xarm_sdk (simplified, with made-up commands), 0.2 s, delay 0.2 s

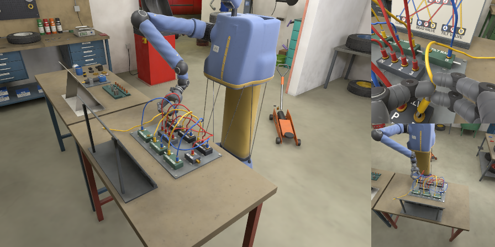R 735 140 92, 80 33 -49, 38 -92 0, 0, tips 0 -9 159, 15 8 161, -15 7 159. Base. Camera 1444 1295 830, -52 -69 -51, -80 60 1
arm.set_servo_cartesian([734.6, 140.1, 91.9, -179.5, -60.3, 21.9])
arm.set_gripper_position(0)
arm.move_thumb(0.0, -9.4, 158.5)
arm.move_index(15.2, 8.3, 161.4)
arm.move_middle(-15.2, 7.2, 159.3)
base.move(0.0, 0.0, 0.0)

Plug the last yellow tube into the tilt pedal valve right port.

arm.set_servo_cartesian([737.2, 137.5, 88.4, -179.4, -60.3, 21.9])
arm.set_gripper_position(2)
arm.move_thumb(0.0, -6.5, 156.5)
arm.move_index(15.2, 3.2, 158.5)
arm.move_middle(-15.2, 6.3, 158.3)
base.move(0.0, -0.1, 0.0)
